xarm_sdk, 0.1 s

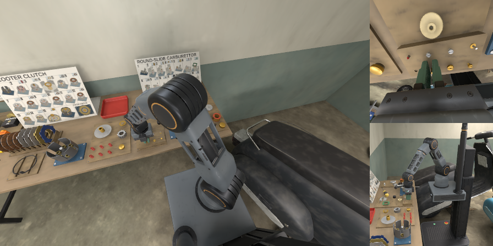R 398 248 39, 0 0 -100, -2 -100 0, 8. Base. Head -17 54. Camera 10 145 650, 57 -17 -80, -29 -96 0
arm.set_servo_cartesian([398.2, 248.5, 39.3, 179.9, 0.1, -1.3])
arm.set_gripper_position(74)
base.move(0.0, 0.0, 0.0)
head.move(-16.9, 53.5)

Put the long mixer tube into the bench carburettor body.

arm.set_servo_cartesian([398.3, 248.5, 39.4, 180.0, 0.0, -1.3])
arm.set_gripper_position(0)
base.move(0.1, 0.0, 0.0)
